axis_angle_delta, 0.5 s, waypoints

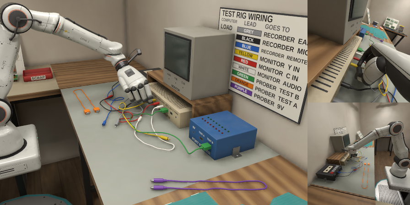R 671 -84 30, 34 -12 -93, -2 -99 12, 0, tips 23 57 154, 26 76 156, 9 64 90, -14 60 81, -31 59 73. Base. Camera 223 -1093 519, 39 83 -40, 90 -43 0

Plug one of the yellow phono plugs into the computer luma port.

position: -0.3 0.0 0.0; rotation: -0.26 -0.26 0.93 0.9; gripper: 0.2; thumb: 0.2 -0.9 0.0; index: -0.1 0.9 0.0; middle: 0.0 -0.3 1.4; ring: 0.0 -0.2 0.9; little: 0.1 -0.3 0.8
base: 0.1 0.0 0.0
